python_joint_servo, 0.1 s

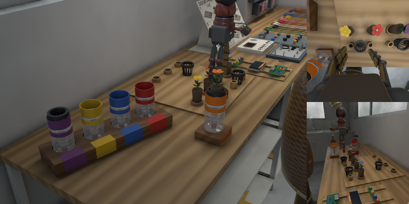R joints -11 7 40 108 2 26 -12, 457 90 138, -1 1 -100, 37 -93 -2, 76. Torso joints 295. Base. Camera -303 927 614, 72 -51 -47, -59 -81 -3
arm.servo_j([-0.196, 0.117, 0.699, 1.879, 0.037, 0.446, -0.213])
arm.gripper.move(0.076)
torso.move(0.295)
base.move(0.000, 0.000, 0.000)

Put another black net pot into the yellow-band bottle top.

arm.servo_j([-0.180, 0.160, 0.732, 1.863, 0.015, 0.384, -0.210])
